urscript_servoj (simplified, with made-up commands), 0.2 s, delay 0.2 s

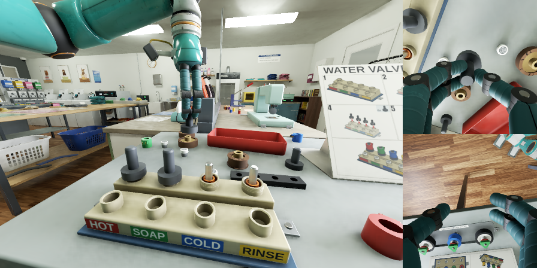R joints 102 89 -65 116 115 -101 -68, 361 -291 242, 1 0 -100, -52 86 0, 49, tips 0 -34 146, 12 33 147, -12 33 147. L joints 63 84 -35 120 -79 103 116, 366 319 150, 1 0 -100, 45 89 1, 8, tips 0 13 145, 12 -11 146, -12 -13 146. Torso joints 484. Base. Camera 172 68 187, 66 70 -28, 73 -68 0
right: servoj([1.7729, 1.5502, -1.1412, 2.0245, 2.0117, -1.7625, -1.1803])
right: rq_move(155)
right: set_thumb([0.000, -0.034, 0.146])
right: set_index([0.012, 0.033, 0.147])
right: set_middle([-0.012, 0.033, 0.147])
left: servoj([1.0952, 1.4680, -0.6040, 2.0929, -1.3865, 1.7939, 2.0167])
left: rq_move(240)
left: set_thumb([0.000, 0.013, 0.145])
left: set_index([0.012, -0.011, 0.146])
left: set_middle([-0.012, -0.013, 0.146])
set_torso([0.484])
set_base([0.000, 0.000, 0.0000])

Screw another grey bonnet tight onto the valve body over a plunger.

right: servoj([1.7774, 1.5532, -1.1380, 2.0265, 2.0139, -1.7642, -1.1784])
right: rq_move(154)
right: set_thumb([0.000, -0.035, 0.146])
left: servoj([1.3176, 1.3191, -0.7606, 2.2859, -1.3165, 1.7607, 2.5113])
left: rq_move(255)
left: set_thumb([0.000, 0.004, 0.142])
left: set_index([0.012, -0.006, 0.144])
left: set_middle([-0.012, -0.006, 0.144])
set_torso([0.483])
set_base([0.000, 0.000, 0.0002])
